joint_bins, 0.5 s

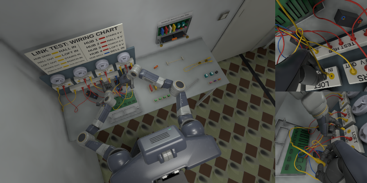R joints 11 80 -75 55 84 -71 -24, 596 4 218, -8 -16 -98, 42 89 -17, 0, tips 18 35 106, 19 55 108, 7 45 63, -10 43 56, -22 42 51. L joints 38 65 -92 81 15 -47 -98, 697 177 212, 99 12 6, -9 26 96, 0, tips 14 -35 126, 17 -52 126, 7 -44 68, -10 -42 59, -22 -41 54. Torso joints 692. Base. Camera 56 90 1474, 34 -11 -93, -37 -93 -3

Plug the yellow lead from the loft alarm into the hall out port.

128 128 128 128 128 128 128 0 128 128 128 128 128 128 128 128 128 128 128 128 128 128 128 128 128 128 128 128 128 128 0 128 128 128 128 128 128 128 128 128 128 128 128 128 128 128 128 128 128 128
